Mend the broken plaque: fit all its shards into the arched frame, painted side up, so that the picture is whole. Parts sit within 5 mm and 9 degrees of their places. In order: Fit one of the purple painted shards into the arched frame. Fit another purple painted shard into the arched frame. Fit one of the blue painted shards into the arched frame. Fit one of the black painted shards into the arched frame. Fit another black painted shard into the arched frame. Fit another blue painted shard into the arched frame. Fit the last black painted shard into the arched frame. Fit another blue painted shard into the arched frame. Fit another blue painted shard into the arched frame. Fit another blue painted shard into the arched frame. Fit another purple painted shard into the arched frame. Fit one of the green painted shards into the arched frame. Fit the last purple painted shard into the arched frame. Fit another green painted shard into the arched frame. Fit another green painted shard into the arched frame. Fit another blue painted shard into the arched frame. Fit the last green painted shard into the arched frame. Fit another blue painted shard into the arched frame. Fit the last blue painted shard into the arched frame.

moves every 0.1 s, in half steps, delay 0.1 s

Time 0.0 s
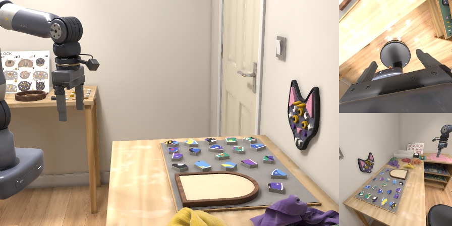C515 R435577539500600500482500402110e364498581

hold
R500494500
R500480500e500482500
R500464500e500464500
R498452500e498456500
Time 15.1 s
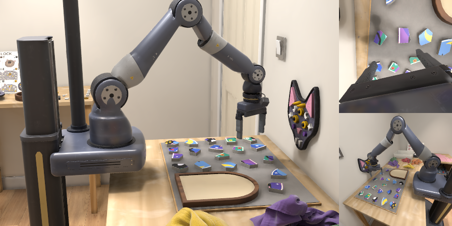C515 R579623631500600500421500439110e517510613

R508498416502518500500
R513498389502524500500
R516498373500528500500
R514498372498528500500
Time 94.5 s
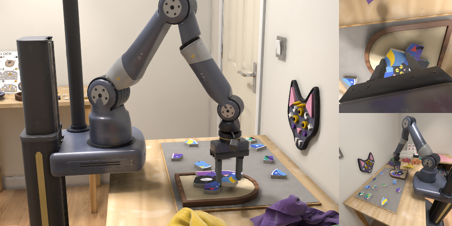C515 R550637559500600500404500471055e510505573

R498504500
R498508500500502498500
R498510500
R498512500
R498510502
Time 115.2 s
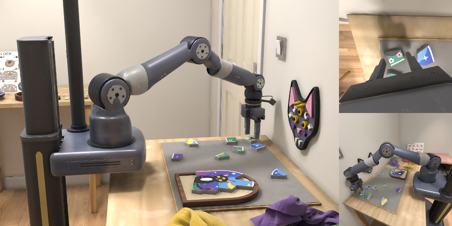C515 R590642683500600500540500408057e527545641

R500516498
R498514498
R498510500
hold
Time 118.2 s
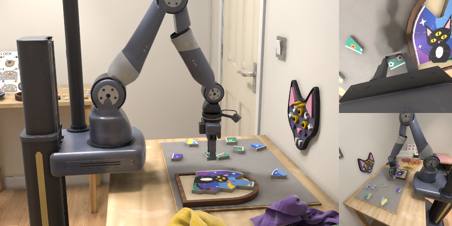C515 R539634602500600500502500400044e505498599

R434500397500514500500
R439504404498514502500
R447510418498512502500
R463514441498508500500
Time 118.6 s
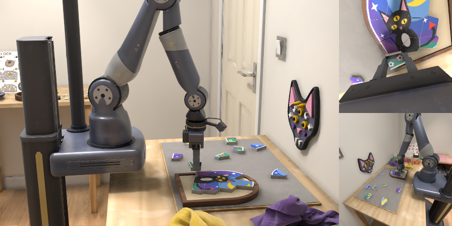C515 R524635579500600501491501400044e500495584

R476516461
R489512482500502502500
hold
hold
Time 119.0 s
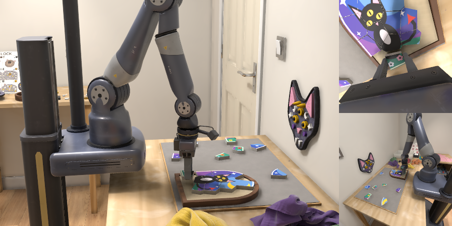C515 R519638570500600500487500401044e500497577

hold
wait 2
R502500500
hold
hold
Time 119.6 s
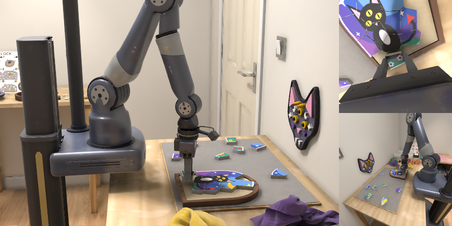C515 R519638570500600500487500401044e501497577

hold
R498504500
R496508499
R496510499
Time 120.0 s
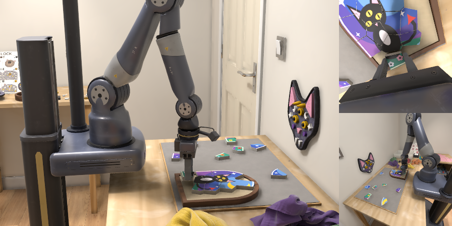C515 R519639570500600500487500401044e501497577

R498512498
R504512499
R506508499
R504508499
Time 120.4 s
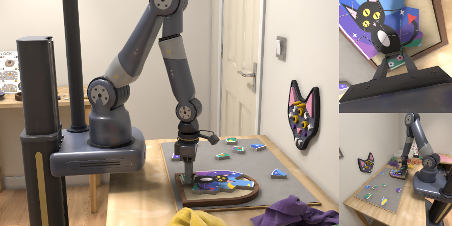C515 R519641570500600500487500401044e504499576

R500510500
R498508500
hold
hold
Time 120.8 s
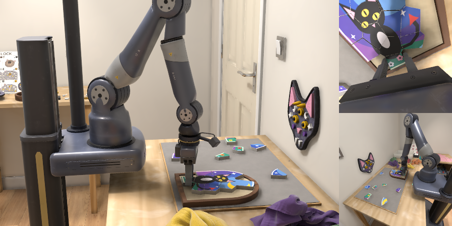C515 R520643570500600500487500401044e506501575

hold
R500498500500500500510
R500500500500500500506
hold
hold
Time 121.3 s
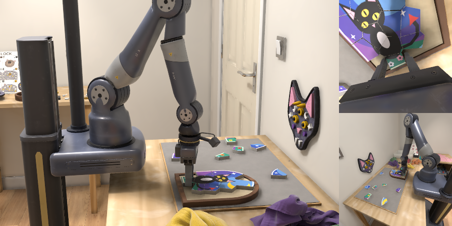C515 R520643570500600500487500401050e506501575

R500488502500496498500
R499468508500490498500
R494460525500468500500
R492470547500434500500
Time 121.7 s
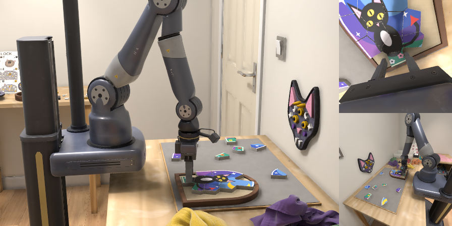C515 R520639571500600500492500400050e503499576

R491484565500412500513
R490494571500402500500
R490498573500400500500
R490498573500400500500
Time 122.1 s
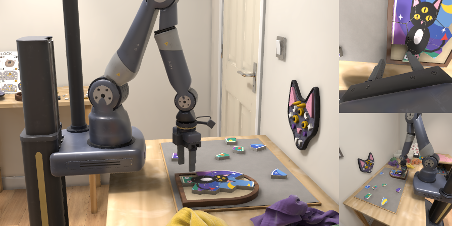C515 R518636585500600500555500416063e499495586

R490498573500400500500
R488500571500400500500
R490500571502400500500
R490500571502400500500
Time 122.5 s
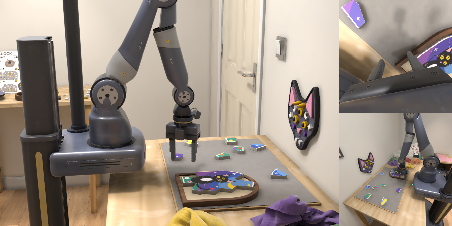C515 R515636601500600499597500476063e499494598

R490500571500400500500
R490500573500400500500
R490500573502400500500
R490500571502400500500
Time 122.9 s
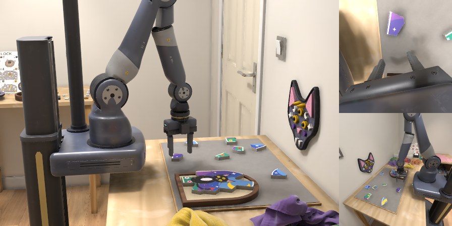C515 R513636617500600499587500549063e497494610

R491504567500406500500
R492512561500414500500
R494520548502432500500
R497526532502456500500
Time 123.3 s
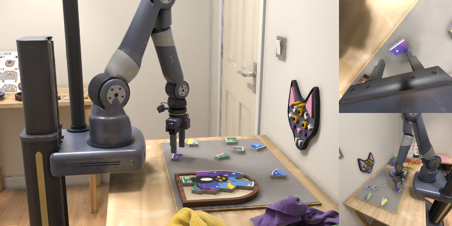C515 R511638631500600499537501593063e495496620

R497522516502478500500
hold
R500502500500498500500
hold
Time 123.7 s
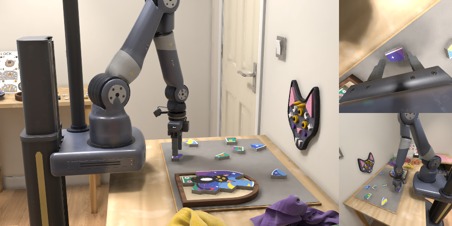C515 R511641635500600500523500597063e498499626

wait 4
R498498498
hold
hold
hold
R500506498
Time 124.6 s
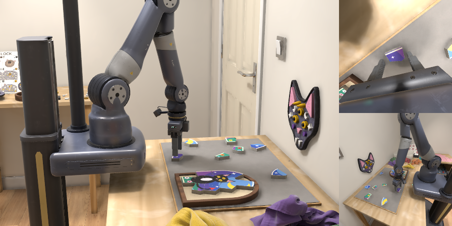C515 R511641635500600500522500597063e498499626

R500512498
R500518498
R498520498
R498516498
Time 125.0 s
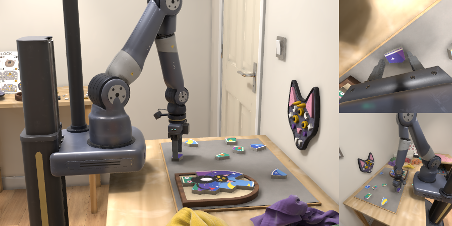C515 R511645635500600500522500597063e500501627

R498510498
R500504498
hold
hold
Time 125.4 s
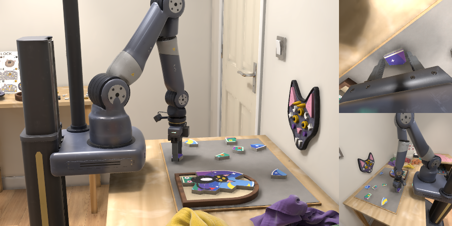C515 R511647634500600500522500597063e503504629

R498500500500500500483
hold
hold
hold
hold
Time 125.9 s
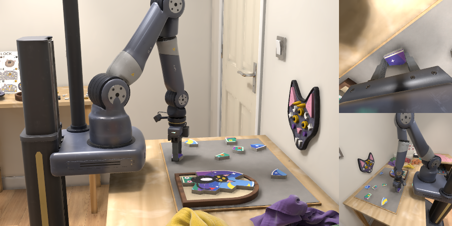C515 R511647635500600500522500597050e503504629

hold
R501474496500502500495
R502450490500510500500
R505442470502538500500
R510450451500568500500
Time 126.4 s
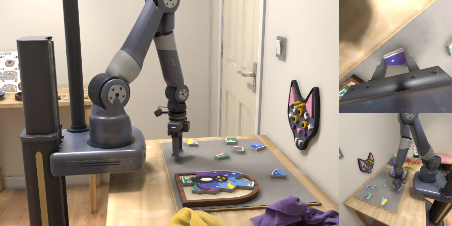C515 R511640633500600500529500596050e498499625

R515470438500588500500
R516488432500598500500
R516498430500600500500
R518500430498600500500
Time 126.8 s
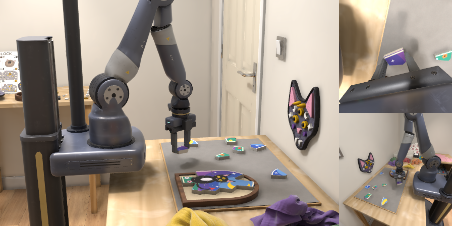C515 R514634620500600501582500557050e495494613

R518500430498600500500
R516498430500600500500
R516498432500600500500
R518500432498598500500
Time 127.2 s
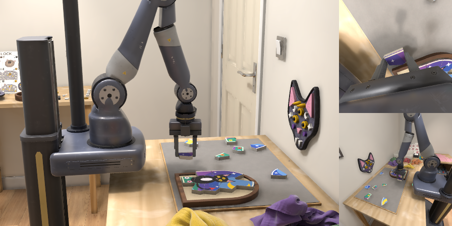C515 R518634605500600501599500485050e498493602

R518500432498598500500
R516500430500600500500
R516500432500600500500
R516500432500600500500
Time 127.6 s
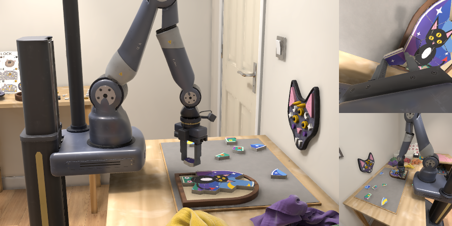C515 R522635590500600501563500422050e499494592

R516498432500600500500
R518498432500600500500
R518500430498602502500
R516500432498600502500
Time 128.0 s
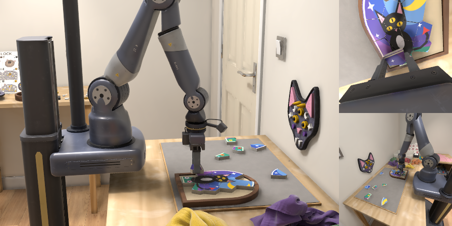C515 R526634575500600501492501400050e500495583

R516500432500600500500
R518500430500600500500
R518500430498600500500
R515500434498598500500
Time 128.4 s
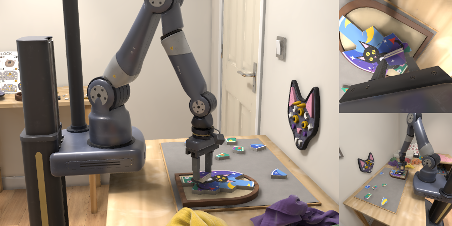C515 R530635560500600501426500432050e500497574

R515502438498590500500
R513508445500580500500
R511514459500562500500
R506518475500540500500
